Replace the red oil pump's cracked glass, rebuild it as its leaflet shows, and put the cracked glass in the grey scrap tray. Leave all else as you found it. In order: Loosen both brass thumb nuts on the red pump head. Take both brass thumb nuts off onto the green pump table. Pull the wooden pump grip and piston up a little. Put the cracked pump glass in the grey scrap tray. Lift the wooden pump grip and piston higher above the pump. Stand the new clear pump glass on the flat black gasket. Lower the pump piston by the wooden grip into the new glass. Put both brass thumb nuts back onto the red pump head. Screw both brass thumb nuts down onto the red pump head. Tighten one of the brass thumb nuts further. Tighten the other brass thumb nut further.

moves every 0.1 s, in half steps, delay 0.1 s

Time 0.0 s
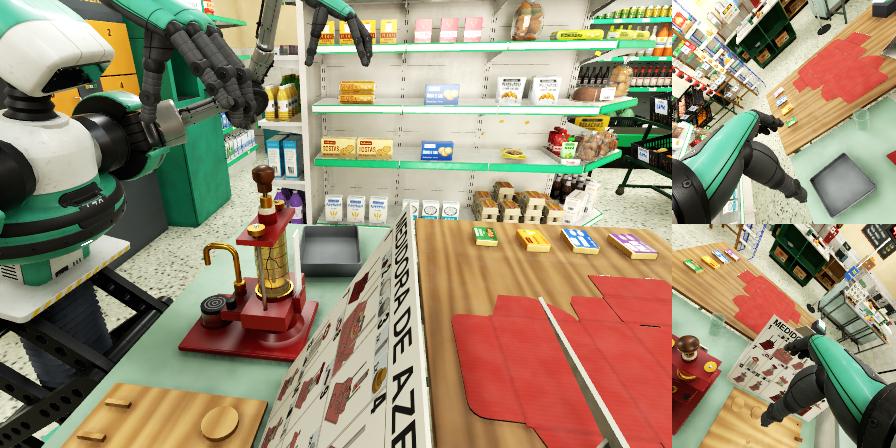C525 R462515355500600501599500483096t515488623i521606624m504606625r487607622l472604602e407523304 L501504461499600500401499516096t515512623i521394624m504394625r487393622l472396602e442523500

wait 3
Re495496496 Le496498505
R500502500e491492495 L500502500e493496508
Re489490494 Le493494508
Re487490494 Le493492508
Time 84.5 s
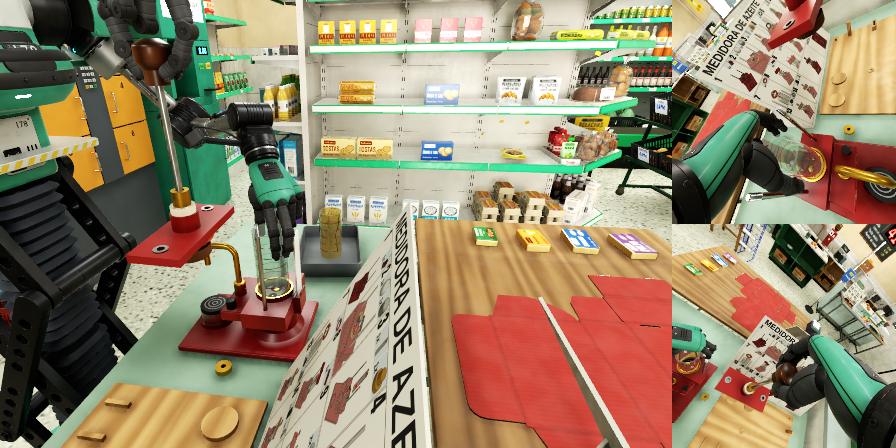C525 R456503350500600500599500484019t515529624i523562625m506563625r490543556l478542551e381493297 L470574395497600499449499586078t515501624i524407626m506408625r490459563l478460556e410538483

L499462502t500499500r500500502
L497448503l500500502
L496438505r500500501
R499494504 L493434515
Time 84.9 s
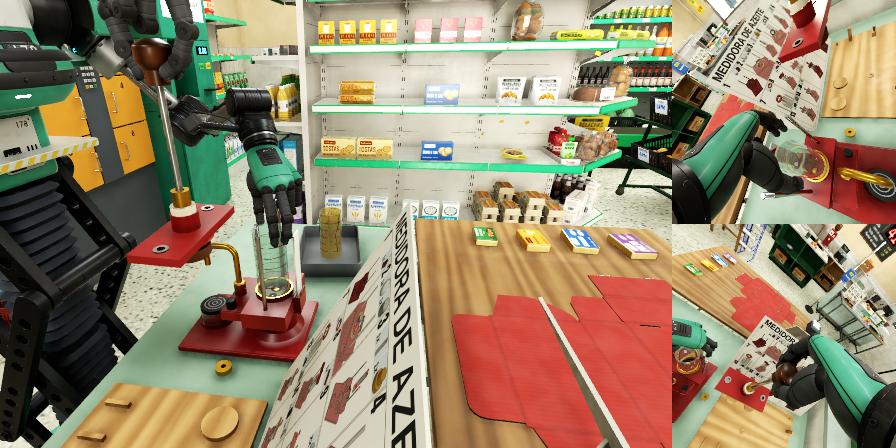C525 R456503350500600500599500484019t515529624i523562625m506563625r490543556l478542551e381493297 L470566396497600499449500586076t515499624i524408626m506408625r490459565l478460559e412536483

R501494509 L487438534l501501501
R503494516 L481448553
R505496525 L478456567501500498500
R508496534 L471470581
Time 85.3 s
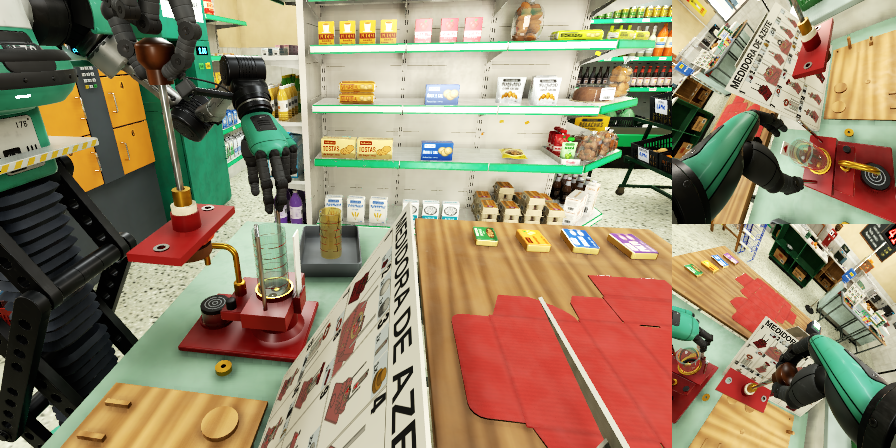C525 R456503352500600500599500484019t515529624i523562625m506563625r490543556l478542551e383493298 L468554403498600499449500586076t515499624i524408626m506408625r490459566l479461560e411534491

R513496549 L466484598
R518494561 L462496610502500501500
R521494572 L461502611
R524494581 L464502604502500501500
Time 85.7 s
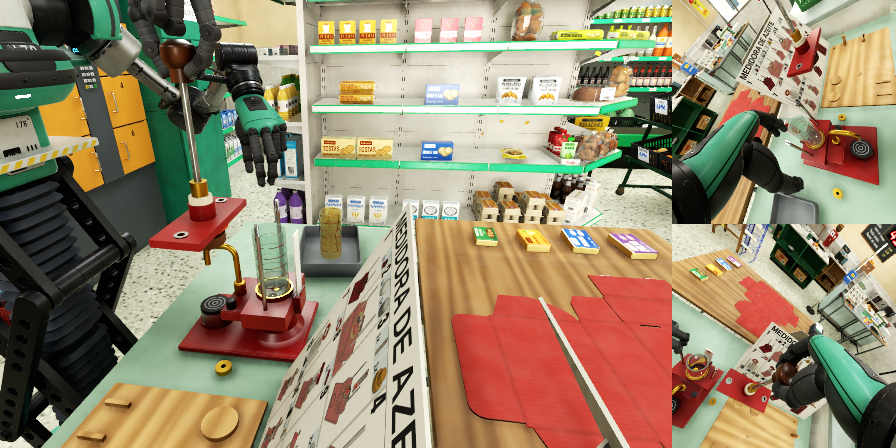C525 R460503362500600500599500484019t515529624i523562625m506563625r490543556l478542551e393494306 L461551423499600499449500586076t515499624i524408626m506408625r490459566l479461560e401532510

R526494587 L468500592
R526494587 L473500577500500500500
R524494581 L478500562
R522496575501502498500 L483500545
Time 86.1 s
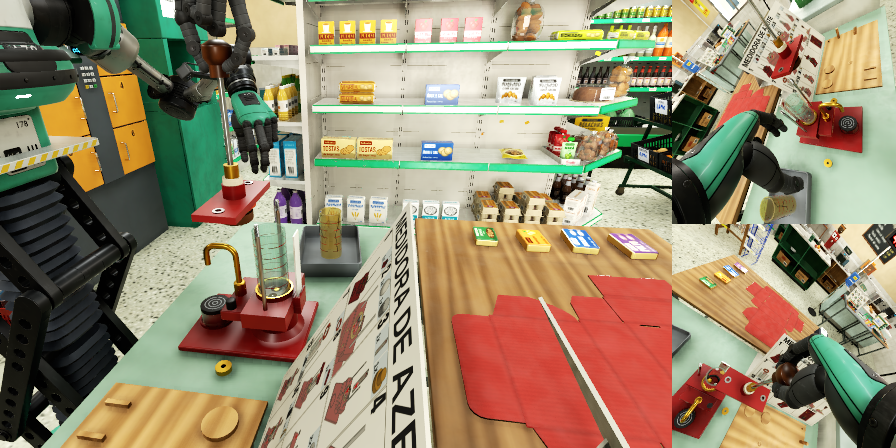C525 R465502380499600500599501484019t515529624i523562625m506563625r490543556l478542551e406493319 L455551441500600499449501586076t515499624i524408626m506408625r490459566l479461560e389525524

R519496565e534486549 L490500530502500501500
R515496551 L492500516
R511496537
R506502525
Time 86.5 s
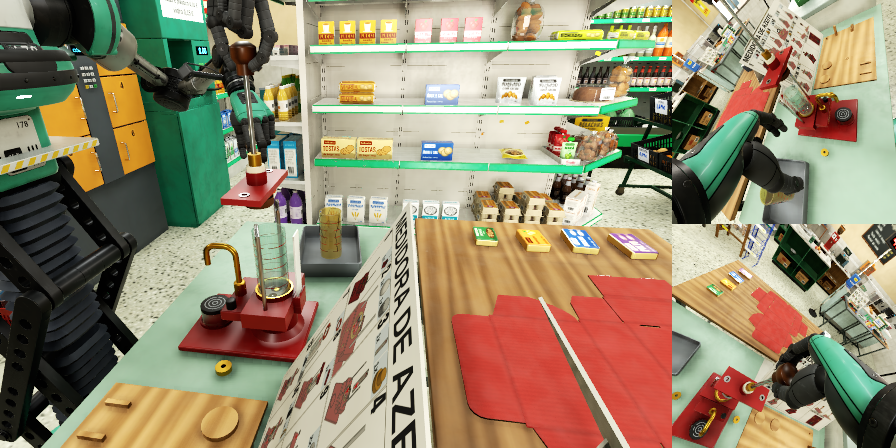C525 R470503392500600500598500483019t515529624i523562625m506563625r490543556l478542551e412491328 L453551447500600500449500586076t515499624i524408626m506408625r490459566l479461560e386522528

R503508516
R501518509
R501526504
R499530502
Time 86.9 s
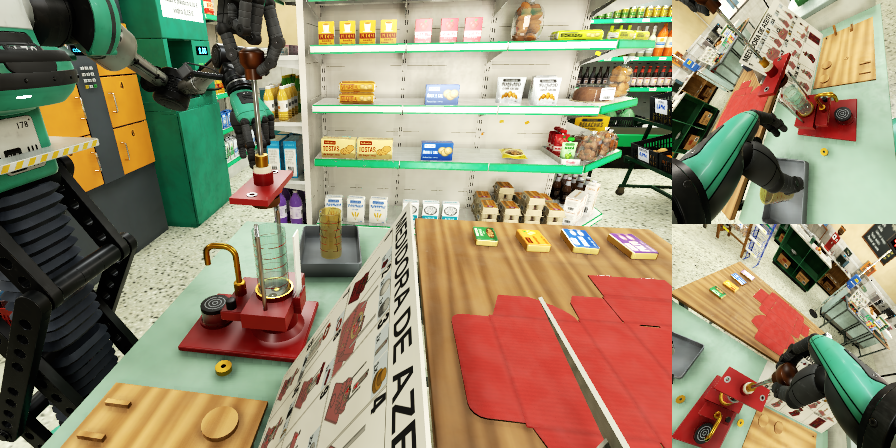C525 R471506395500600500598500483019t515529624i523562625m506563625r490543556l478542551e412493329 L453551447500600500449500586076t515499624i524408626m506408625r490459566l479461560e386522527

R498528499
R498522499
R498512499
R497504501
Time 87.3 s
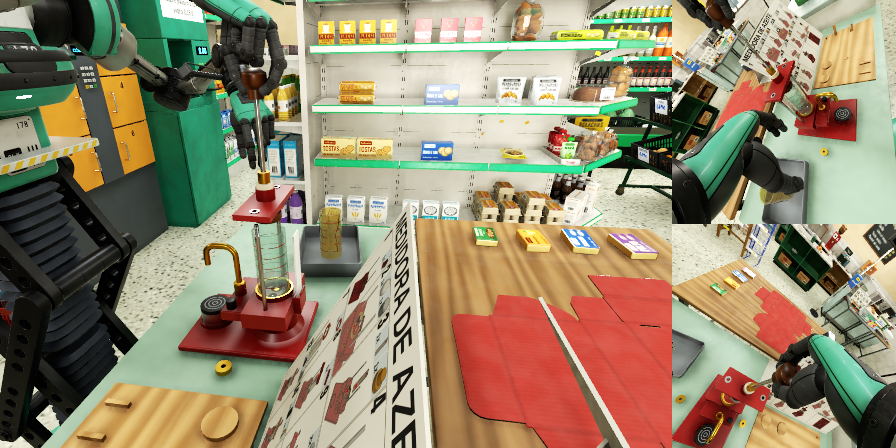C525 R471512395500600500598500483019t515529624i523562625m506563625r490543556l478542551e411495328 L453551447500600500449500586076t515499624i524408626m506408625r490459566l479461560e386522527

hold
Rt499510498
hold
hold
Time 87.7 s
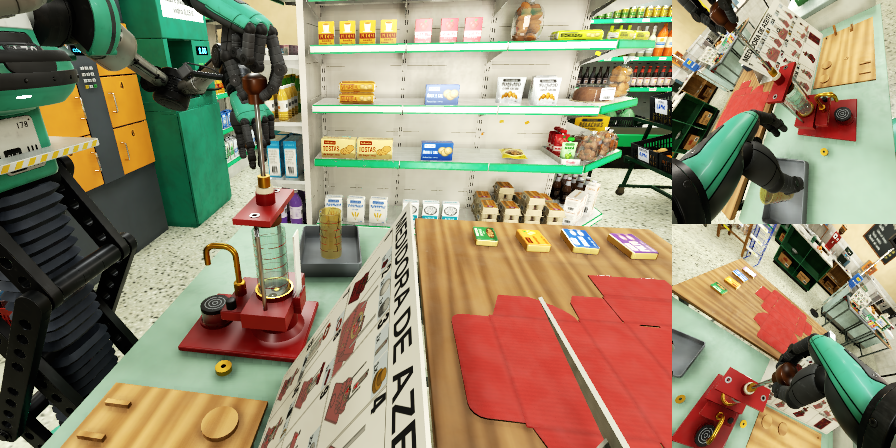C525 R471513395500600500598500483019t515529624i523562625m506563625r490543556l478542551e411496328 L453551447500600500449500586076t515499624i524408626m506408625r490459566l479461560e386522527

hold
hold
R498494499
hold
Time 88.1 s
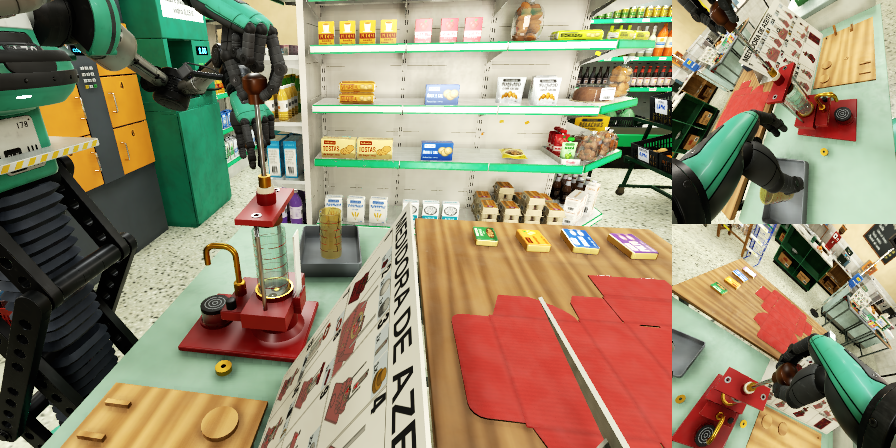C525 R471513395500600500598500483019t514529624i523562625m506563625r490543556l478542551e411496328 L453551447500600500449500586076t515499624i524408626m506408625r490459566l479461560e386522527

hold
Rt502510497
hold
hold
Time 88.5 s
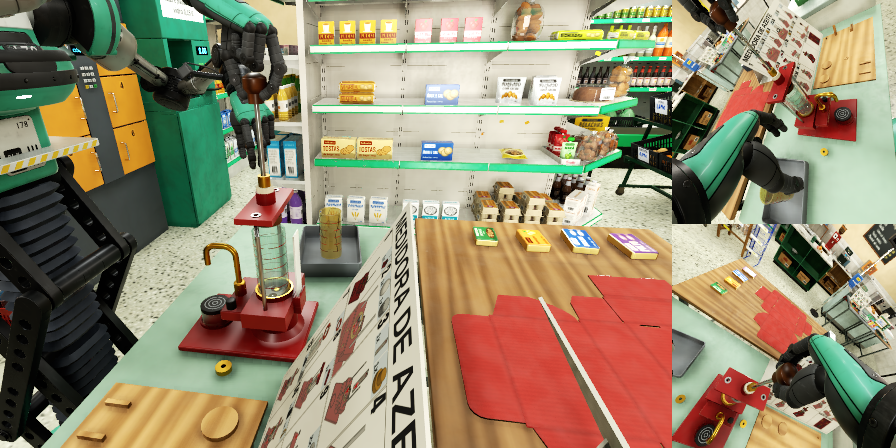C525 R471513395500600500598500483018t515529624i523562625m506563625r490543556l478542551e411496328 L453551447500600500449500586076t515499624i524408626m506408625r490459566l479461560e386522527

R498498499500502500500
hold
R498498499500504500500
R500498500
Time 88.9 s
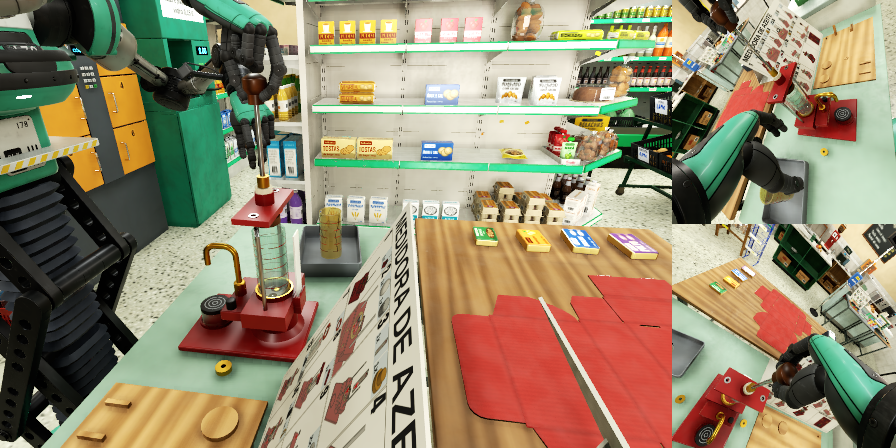C525 R470513395500600500598500482018t515529624i523562625m506563625r490543556l478542551e411496328 L453551447500600500449500586076t515499624i524408626m506408625r490459566l479461560e386522527

R500500500500504500500
R497504501
R497506501
R498508499
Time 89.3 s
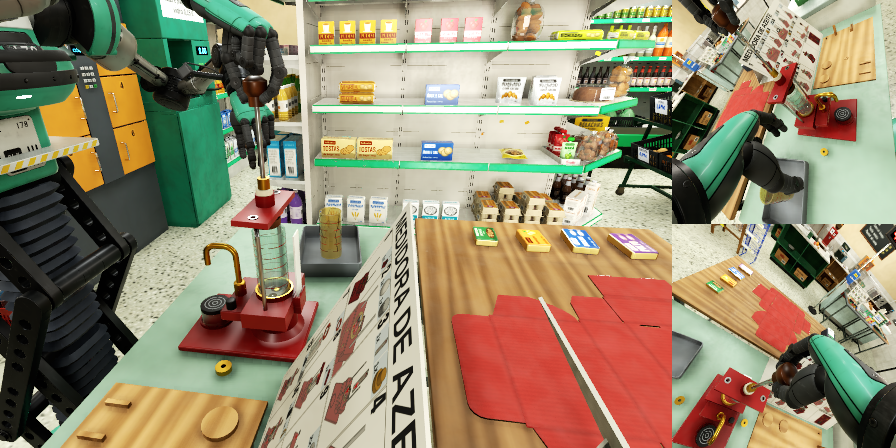C525 R470514395500600500598500479018t515529624i523562625m506563625r490543556l478542551e411497329 L453551447500600500449500586076t515499624i524408626m506408625r490459566l479461560e386522527

R498508499
R498508499
R498510499t500509498
R501514498
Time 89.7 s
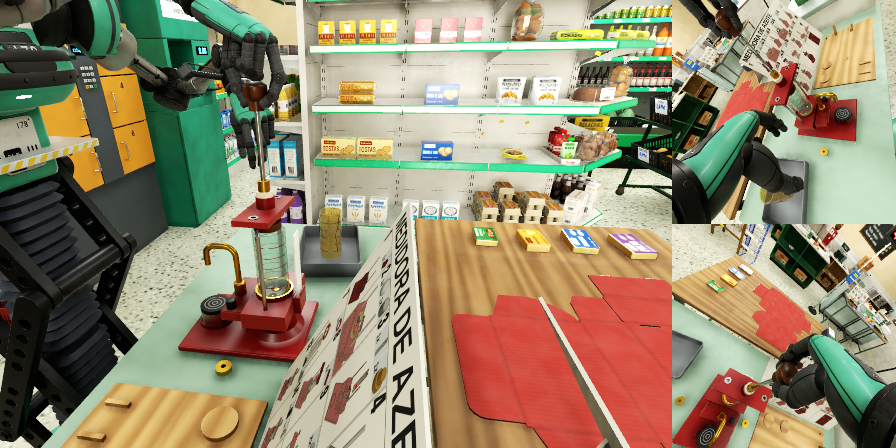C525 R470516396501600500598499479017t516530624i523561624m506562624r490543556l478542551e411497329 L453551447500600500449500586076t515499624i524408626m506408625r490459566l479461560e386522527

R501516496
hold
hold
Rt498509498m500497499
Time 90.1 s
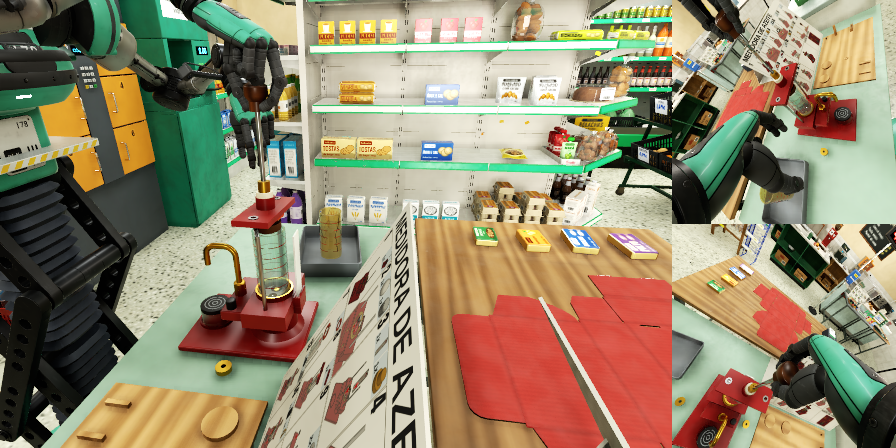C525 R471517396501600500598499479016t516530624i523561624m506561624r490543556l478542551e410498328 L453551447500600500449500586076t515499624i524408626m506408625r490459566l479461560e386522527

hold
R499506496
R499500496
R499492496
R499486496
R499480497
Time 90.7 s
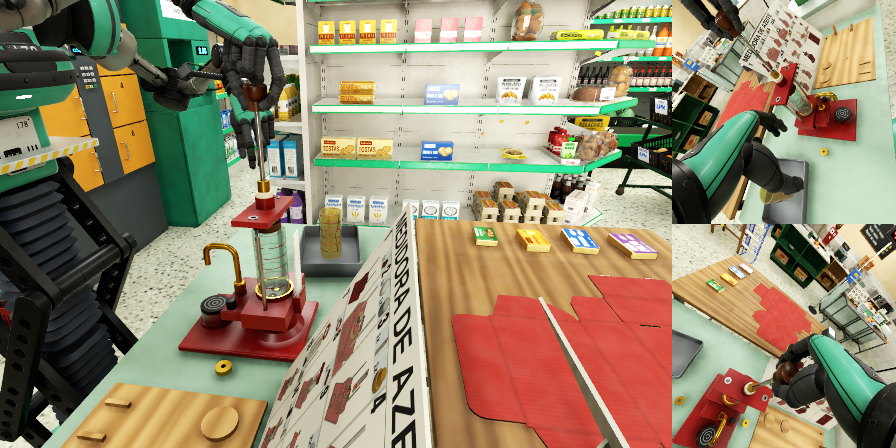C525 R470516395500600500598500479017t515530624i523561624m506562624r490543556l478542551e411498329 L453551447500600500449500586076t515499624i524408626m506408625r490459566l479461560e386522527

R498476499
R497476501t498510498i499494499m500494499
hold
hold
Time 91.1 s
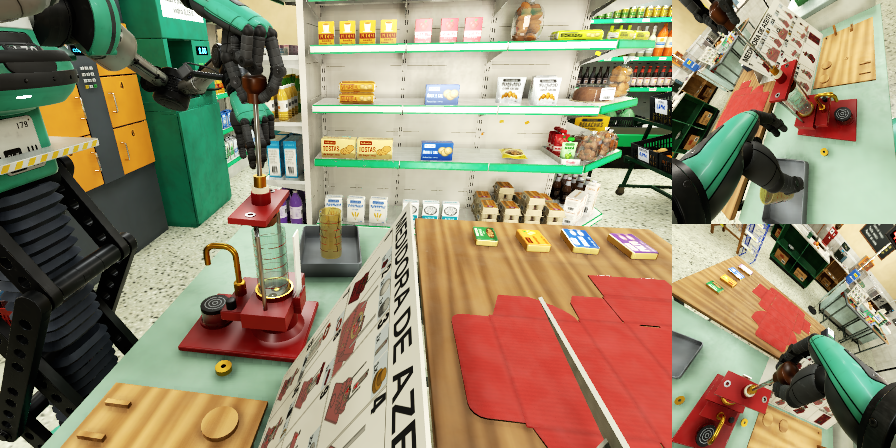C525 R470513395500600500598500479017t514530624i523561625m506562625r490543556l478542551e411496329 L453551447500600500449500586076t515499624i524408626m506408625r490459566l479461560e386522527

R500494500t501510497m500494497
hold
hold
hold
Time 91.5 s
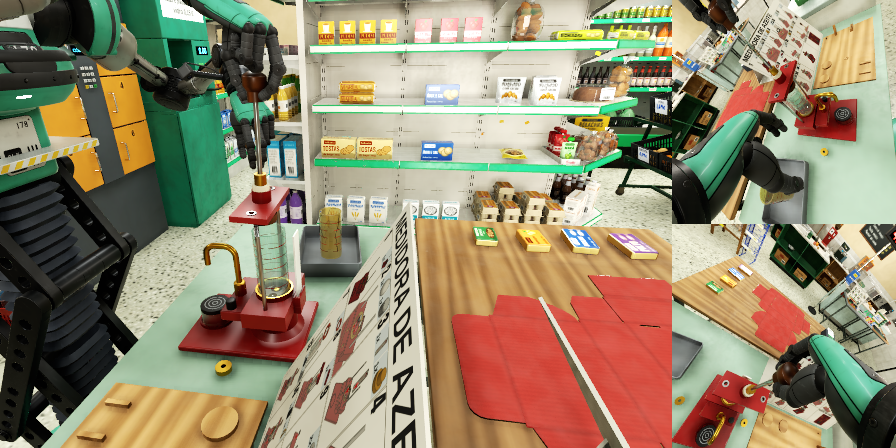C525 R471513395500600500598500479017t514529624i523560625m507562625r490543556l478542551e411496329 L453551447500600500449500586076t515499624i524408626m506408625r490459566l479461560e386522527

hold
hold
hold
hold
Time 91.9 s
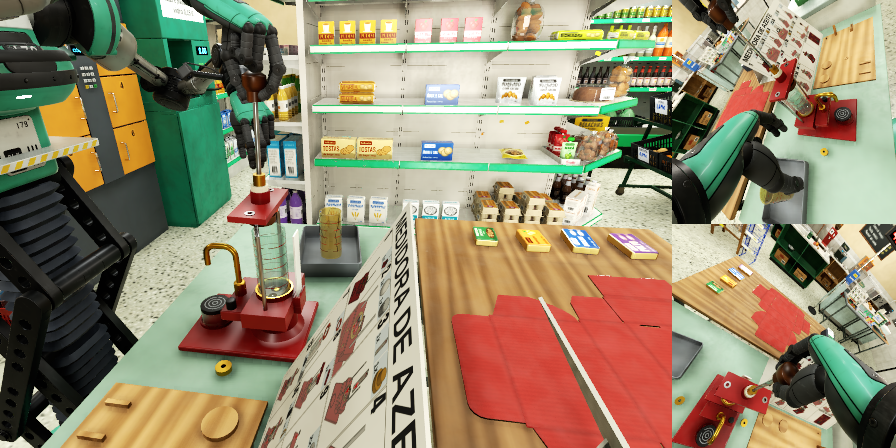C525 R471513395500600500598500479017t514529624i523560625m507562625r490543556l478542551e411496329 L453551447500600500449500586076t515499624i524408626m506408625r490459566l479461560e386522527

hold
hold
hold
R498496499t502511497
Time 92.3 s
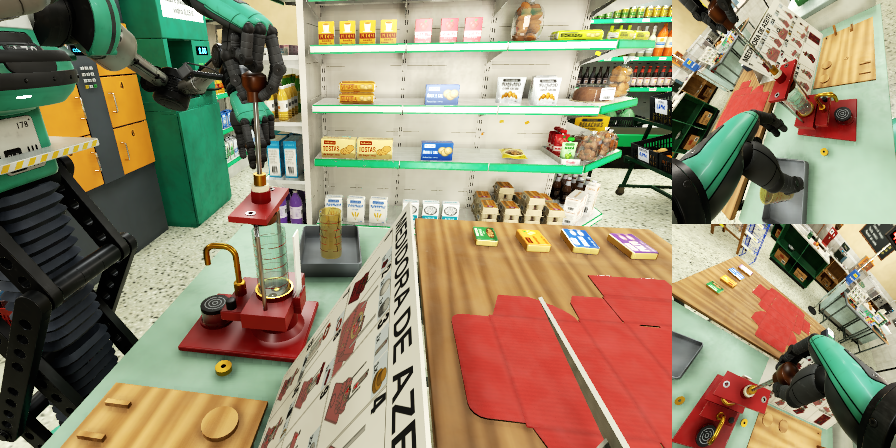C525 R471513395500600500598500479017t514529624i523560625m507562625r490543556l478542551e411496329 L453551447500600500449500586076t515499624i524408626m506408625r490459566l479461560e386522527

hold
hold
hold
hold
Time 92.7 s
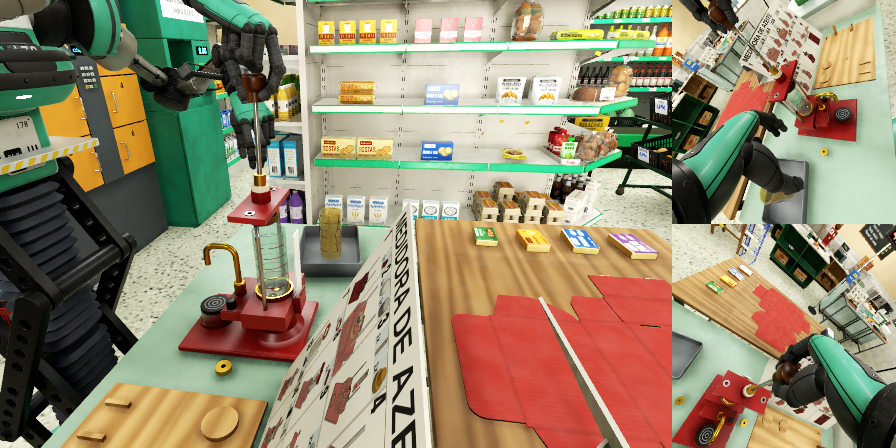C525 R471513395500600500598500479017t515529624i523560625m507562625r490543556l478542551e411496329 L453551447500600500449500586076t515499624i524408626m506408625r490459566l479461560e386522527

hold
hold
hold
hold
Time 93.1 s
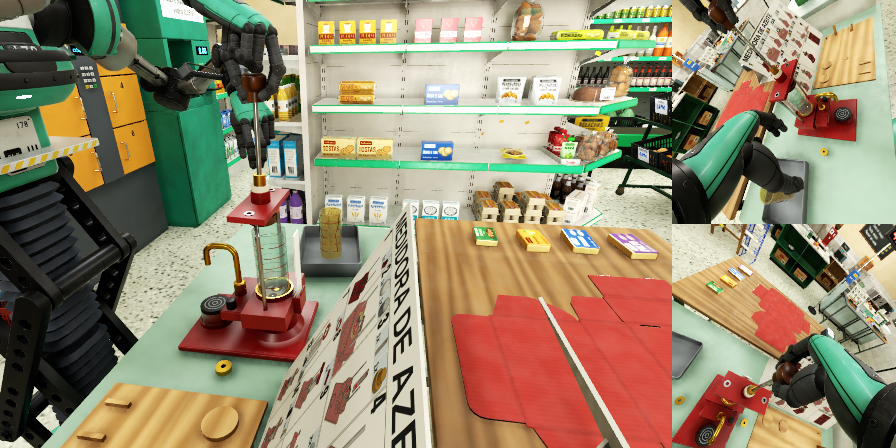C525 R470513395500600500598500479017t515529624i523560625m507562625r490543556l478542551e411496329 L453551447500600500449500586076t515499624i524408626m506408625r490459566l479461560e386522527

hold
hold
hold
hold
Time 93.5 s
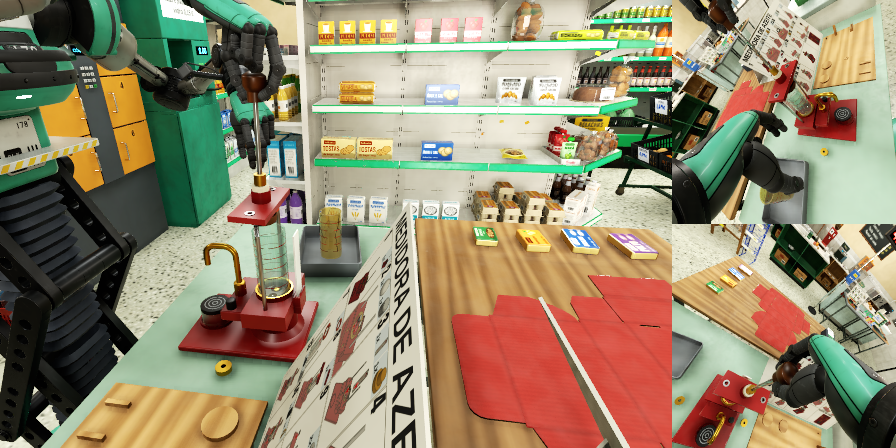C525 R471513395500600500598500479017t515529624i523560625m507562625r490543556l478542551e411496329 L453551447500600500449500586076t515499624i524408626m506408625r490459566l479461560e386522527

hold
hold
hold
hold
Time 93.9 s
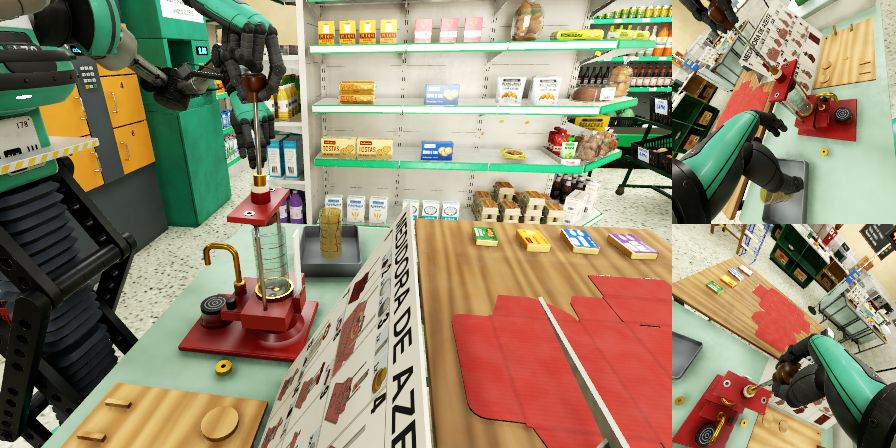C525 R471513395500600500598500479017t515529624i523560625m507562625r490543556l478542551e411496329 L453551447500600500449500586076t515499624i524408626m506408625r490459566l479461560e386522527

hold
hold
hold
hold
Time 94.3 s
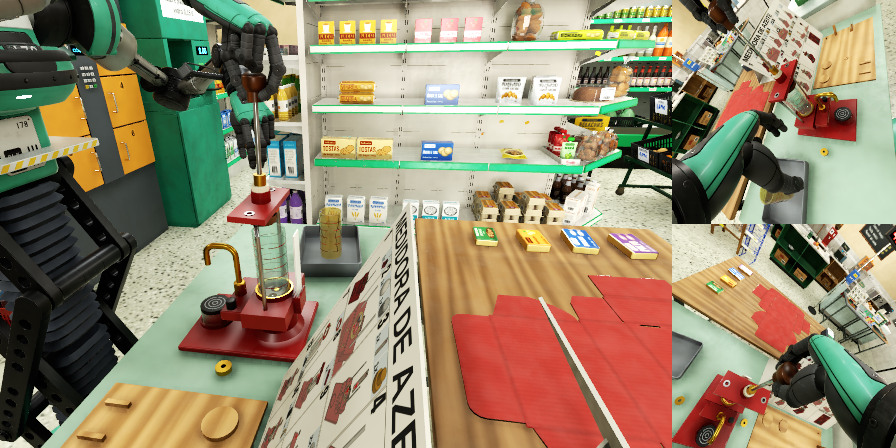C525 R470513395500600500598500479017t515529624i523560625m507562625r490543556l478542551e411496329 L453551447500600500449500586076t515499624i524408626m506408625r490459566l479461560e386522527

hold
hold
hold
hold
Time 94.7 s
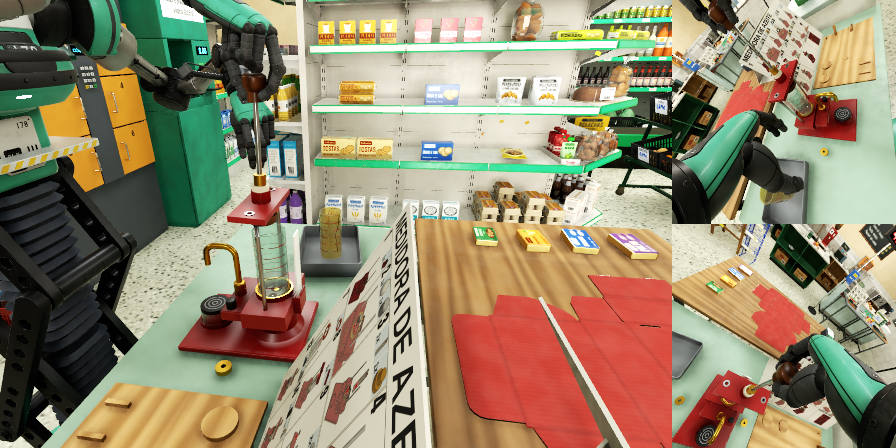C525 R471513395500600500598500479017t515529624i523560625m507562625r490543556l478542551e411496329 L453551447500600500449500586076t515499624i524408626m506408625r490459566l479461560e386522527

hold
hold
hold
hold
hold
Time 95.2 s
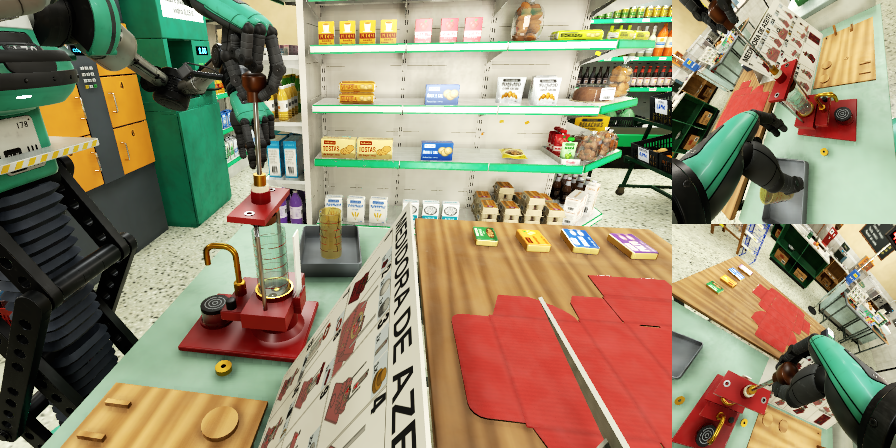C525 R470513395500600500598500479017t515529624i523560625m507562625r490543556l478542551e411496329 L453551447500600500449500586076t515499624i524408626m506408625r490459566l479461560e386522527

hold
hold
Rt500511497m500495498
hold
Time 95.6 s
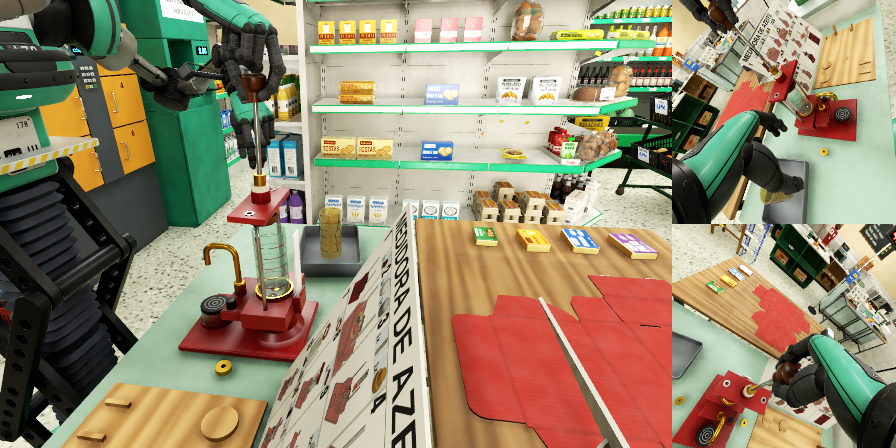C525 R471513395500600500598500479017t515529624i523560625m507562625r490543556l478542551e411496329 L453551447500600500449500586076t515499624i524408626m506408625r490459566l479461560e386522527

hold
hold
hold
hold
hold
